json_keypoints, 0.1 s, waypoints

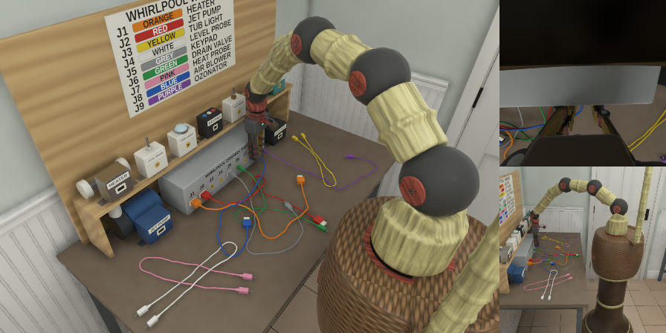R 577 -477 901, -2 0 -100, -24 -97 0, 26. Base. Camera 147 568 1777, 31 -70 -64, -92 -40 -1
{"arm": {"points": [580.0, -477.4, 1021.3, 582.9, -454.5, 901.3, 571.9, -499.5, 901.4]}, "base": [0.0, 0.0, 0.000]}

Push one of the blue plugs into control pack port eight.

{"arm": {"points": [586.9, -480.9, 1024.6, 589.2, -470.6, 904.7, 584.2, -490.1, 904.6]}, "base": [0.2, 0.0, 0.001]}
